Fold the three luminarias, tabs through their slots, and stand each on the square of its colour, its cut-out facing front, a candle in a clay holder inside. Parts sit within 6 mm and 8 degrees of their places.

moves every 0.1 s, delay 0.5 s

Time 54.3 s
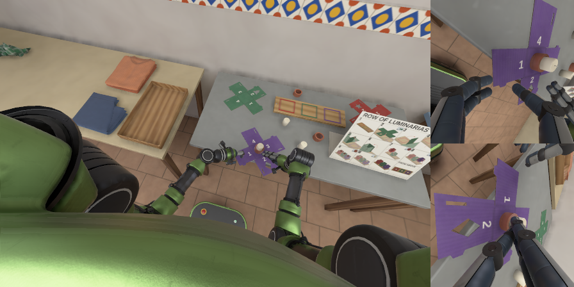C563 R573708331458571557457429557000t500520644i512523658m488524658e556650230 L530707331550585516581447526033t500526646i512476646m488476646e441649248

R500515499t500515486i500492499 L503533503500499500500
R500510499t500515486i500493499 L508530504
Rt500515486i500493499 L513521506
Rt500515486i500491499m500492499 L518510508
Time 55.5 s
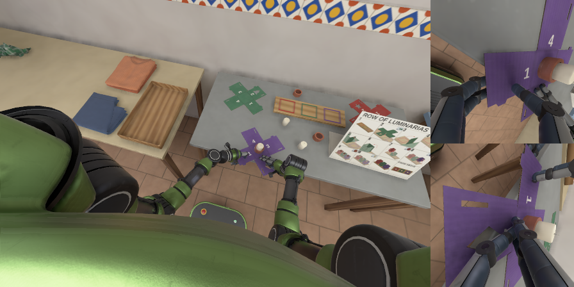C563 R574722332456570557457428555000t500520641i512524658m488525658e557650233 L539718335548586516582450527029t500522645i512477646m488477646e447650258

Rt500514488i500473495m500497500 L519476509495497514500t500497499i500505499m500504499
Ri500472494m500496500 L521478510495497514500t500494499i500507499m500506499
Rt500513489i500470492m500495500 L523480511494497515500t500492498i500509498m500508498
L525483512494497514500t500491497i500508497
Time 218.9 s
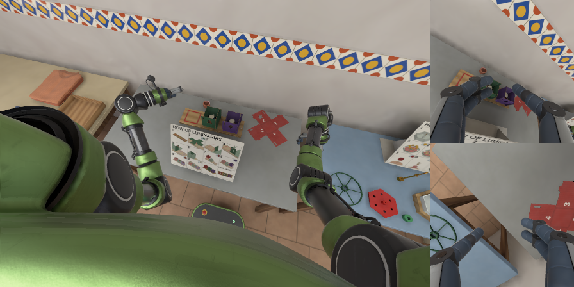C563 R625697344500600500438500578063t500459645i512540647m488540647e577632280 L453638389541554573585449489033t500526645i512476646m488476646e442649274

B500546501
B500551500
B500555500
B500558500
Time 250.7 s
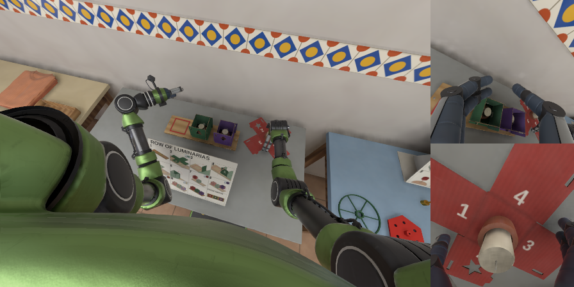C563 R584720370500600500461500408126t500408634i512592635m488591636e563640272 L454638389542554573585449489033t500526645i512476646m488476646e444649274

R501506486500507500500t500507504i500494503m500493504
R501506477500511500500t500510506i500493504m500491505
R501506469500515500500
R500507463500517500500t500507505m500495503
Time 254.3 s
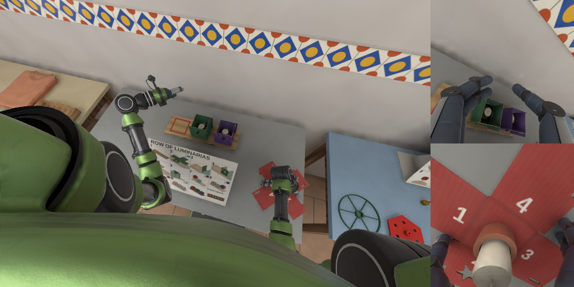C563 R588722290500600501407500538126t500408634i512592635m488591635e552649213 L454638389542554573585449489033t500526645i512476646m488476646e444649275

Rt500506504i500494504
hold
Rm500492505
hold
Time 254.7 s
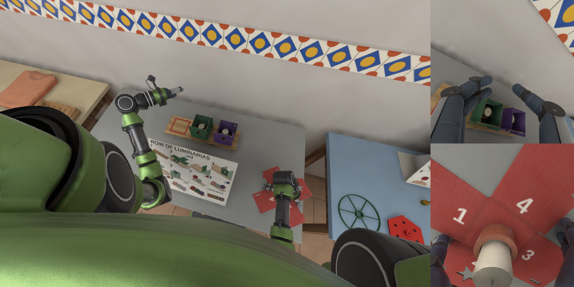C563 R588722282500600501414500550126t500407633i512593634m488592634e550648210 L454638389542554573585449489033t500526645i512476646m488476646e444649275

hold
R500498496t500502502i500497502m500496503
R500488496t500500499i500501500m500500499
R500473496t500498499i500502499m500502499
R501459499t500494496i500506496m500506496
R501451501500499500500t500489493i500509494m500511494
R501451505500497500500
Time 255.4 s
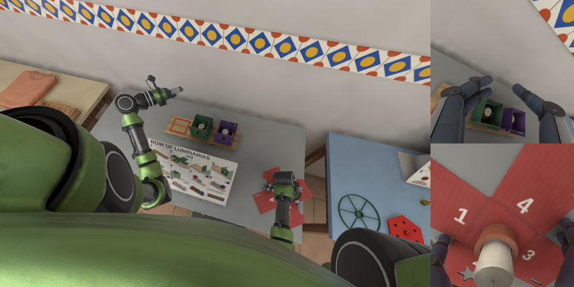C563 R588722282500600500414500551126t500408634i512593634m488592634e550648209 L454638389542554573585449489033t500526645i512476646m488476646e444649275

R502461515500492500500
R504474526500487500500
R507486535500482500500
R508493539500480500500
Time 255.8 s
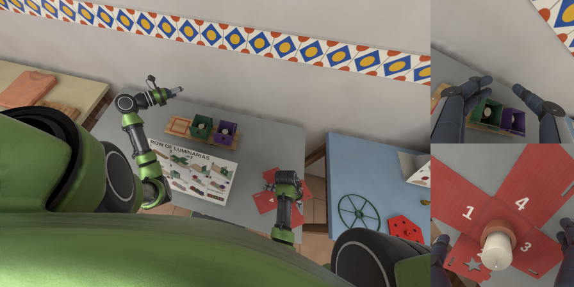C563 R588715281500600500414500552126t500406633i512595633m488594634e549647208 L454638389542554573585449489033t500526645i512476646m488476646e443649275

R508496542500478500500
R508496542500478500500
R508496542500477500500
R508497542500478500500
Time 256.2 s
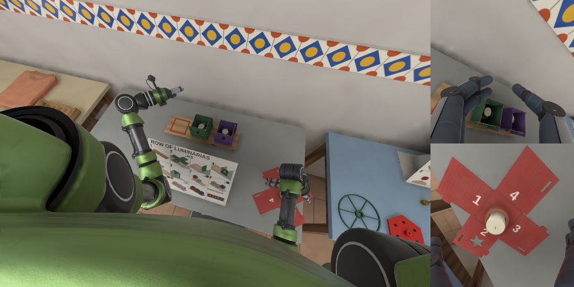C563 R589701285500600500411500545126t500397627i512602629m488603629e550648210 L454638389542554573585449489033t500526645i512476646m488476646e444649275

R508497543501478500500
R508497543501478500500
R508497543501477500500
R508497542501477500500
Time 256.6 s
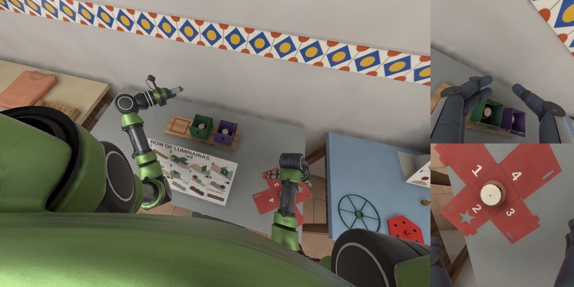C563 R591699299500600499402500521126t500397627i512602629m488603629e553650220 L454638389542554573585449489033t500526645i512476646m488476646e444649275

R507497542501478501500
R507497542501478501500
R507497542500478501500
R508497542500478500500
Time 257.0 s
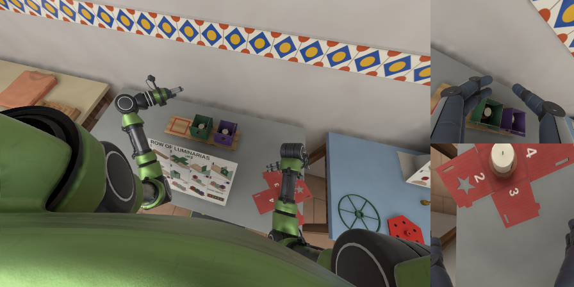C563 R594698314500600499400500495126t500397627i512602629m488603629e556650230 L454638389542554573585449489033t500526645i512476646m488476646e444649275

R508496542501478500500
R509496542502478500500
R508496542501478500500
R508497542501478500500
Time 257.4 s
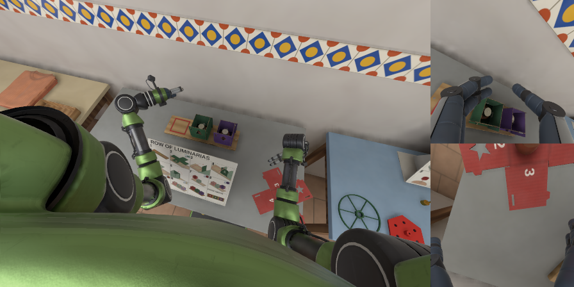C563 R596697329499600499405499469126t500397627i512602629m488603629e558650240 L454638389542554573585449489033t500526645i512476646m488476646e444649274

R507497542500478500500
R507497541501478500500
R508496539501479500500
R508495535502481500500
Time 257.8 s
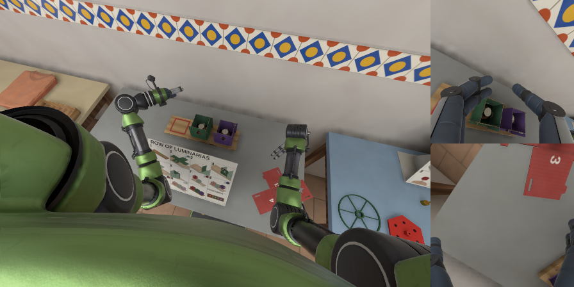C563 R600696345499600499418499442126t500397627i512602629m488603629e562647254 L454638389542554573585449489033t500526645i512476646m488476646e444649274

R507495528502485500500
R505496521502489500500
R502497512
hold
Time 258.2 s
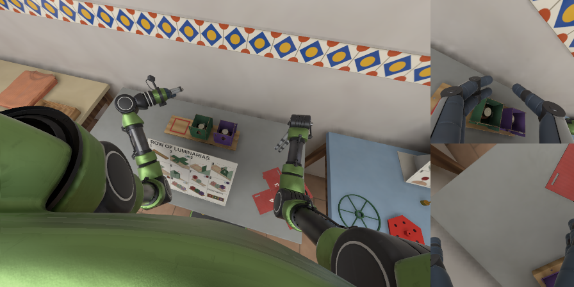C563 R602696358500600498434498425126t500397627i512602629m488603629e565643263 L454638389542554573585449489033t500526645i512476646m488476646e444649274

hold
R500499499
hold
hold
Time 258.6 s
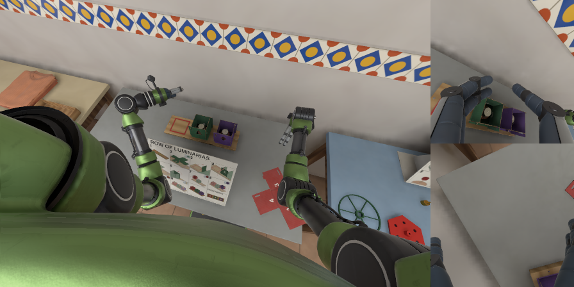C563 R604694369500600499449499414126t500397627i512602629m488603629e569639271 L454638388542554573585449489033t500526645i512476646m488476646e444649274

B498500500
B491499500
B480498500
B469496500
B459495500
B451494500
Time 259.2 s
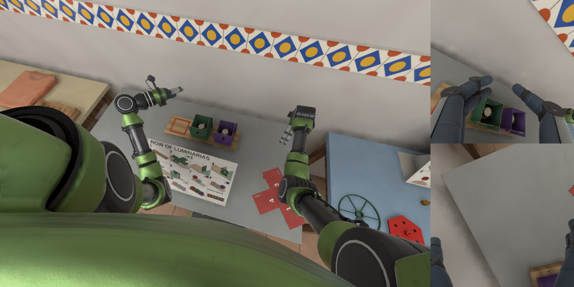C563 R604694370500600500451500413126t500397627i512602629m488603629e569639272 L454638388542554573585449489033t500526645i512476646m488476646e444649274

B444493500
B438492500
B435492500
B433492500
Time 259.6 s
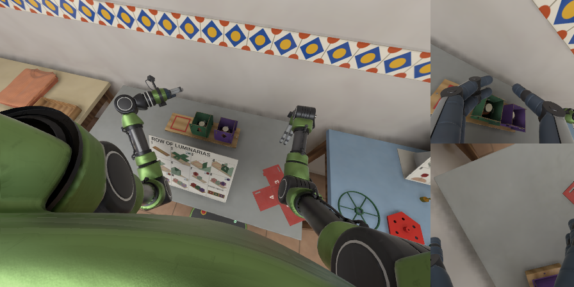C564 R604695368500600499451499413126t500397627i512602629m488603629e569639269 L453639387542554573585449489033t500526645i512476646m488476646e443649271

B432492500
B433492500
B436492500
B441493500
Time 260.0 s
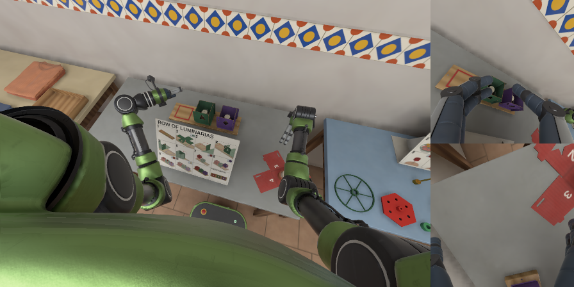C563 R604694370500600500451500413126t500397627i512602629m488603629e568639268 L454638388542554573585449489033t500526645i512476646m488476646e443649270

B447494500
B455494500
B464495500
B474497500
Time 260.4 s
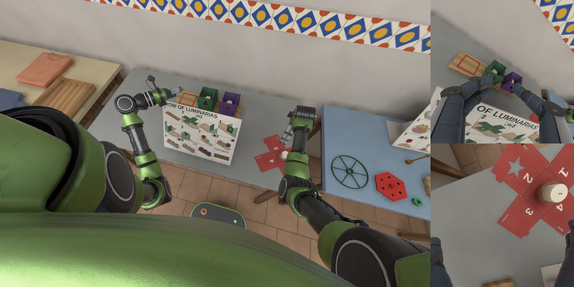C563 R604694370500600500451500413126t500397627i512602629m488603629e569639269 L454638389542554573585449489033t500526645i512476646m488476646e443649271

B485498500
hold
hold
R501509501t500502501i500498501m500498501 B500500500
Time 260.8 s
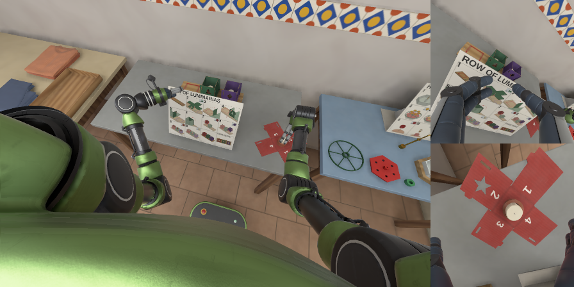C563 R605694371500600500451500413126t500397627i512602629m488603629e569638272 L454638389542554573585449489033t500526645i512476646m488476646e444649274

R501517499t500511508i500489507m500488507
R501527497t500513509i500487509m500487508
R501534497500501500500t500512508i500487508m500488507
R501538498t500498498i500500499m500501499
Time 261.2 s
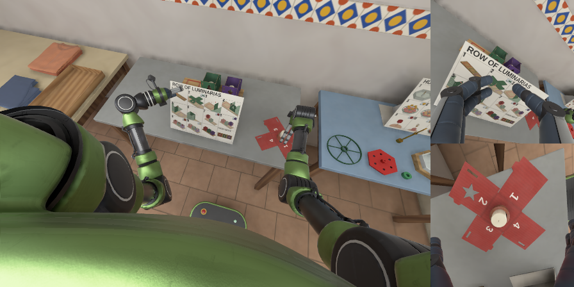C563 R604694371500600500451500413126t500397627i512602629m488603629e569638274 L454638389542554574585449489033t500526645i512476646m488476646e444649276

R501538500t500505503i500494503m500494504
R500533500t500502501i500499501m500499500
R500525500t500507504i500495503m500495502
R500515498t500508504i500494503m500495502
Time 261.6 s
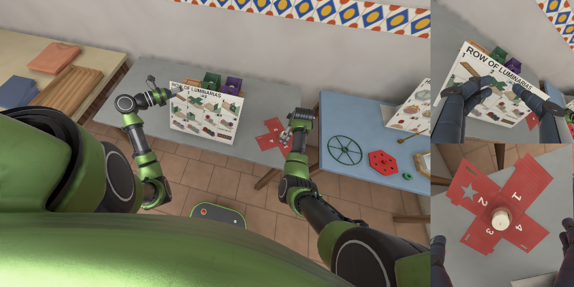C563 R605701370500600500451500413126t500407634i512592635m488592635e569638273 L454638388542554573585449489033t500526645i512476646m488476646e444649274

Rt500509505i500493504m500495503
R500501498m500496503
Rm500497502
Rt500494497i500503498m500504498
